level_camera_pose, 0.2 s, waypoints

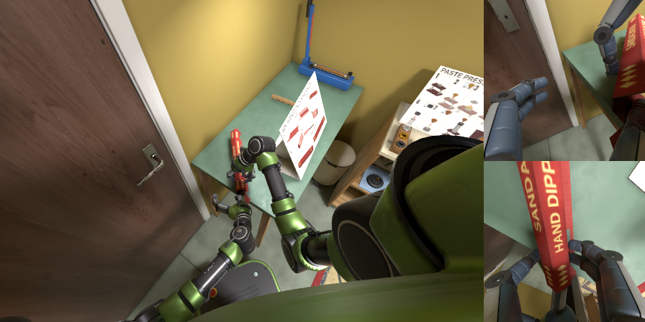R 6 792 420, 3 100 1, 99 -3 10, 39, tips 0 -43 146, 12 14 146, -12 12 147. L -81 805 346, -63 31 71, 78 30 55, 120, tips 0 104 126, 12 -33 147, -12 -33 147. Base. Head -20 57. Camera 1660, 0 84 54, 100 0 0
R501698355503600501599497510039t500500500i500500500m500500500 L480701336437531571578530555120t500500500i500500500m500500500 B500500500 E500500

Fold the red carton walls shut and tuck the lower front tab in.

R501698355505600501599495510038t500501500i500501500m500499500 L478704336434530569574540554124t500504496 E499500
